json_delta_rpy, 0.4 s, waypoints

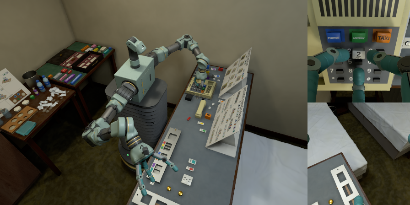R 485 -683 437, 76 -43 -49, -64 -63 -44, 142, tips 0 -82 147, 71 41 147, -71 41 147. L 420 341 62, 0 0 -100, 50 -87 0, 26, tips 0 22 146, 21 -12 147, -15 -9 145. Base. Camera 640 -961 1182, -32 62 -71, 91 41 -6

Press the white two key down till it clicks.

{"right": {"position": {"x": 0.2, "y": -0.1, "z": -0.2}, "thumb": {"thumb_x": 0.0, "thumb_y": 0.1, "thumb_z": 0.0}, "middle": {"middle_x": 0.1, "middle_y": -0.1, "middle_z": 0.0}}, "left": {"position": {"x": 1.6, "y": 0.3, "z": 0.0}, "grip": 0.14, "thumb": {"thumb_x": 0.0, "thumb_y": -5.0, "thumb_z": 0.0}, "index": {"index_x": -4.5, "index_y": 2.5, "index_z": -0.4}, "middle": {"middle_x": 0.5, "middle_y": 0.1, "middle_z": 1.5}}, "base": {"forward": 0.0, "left": -0.2, "turn_left": 0.0}}
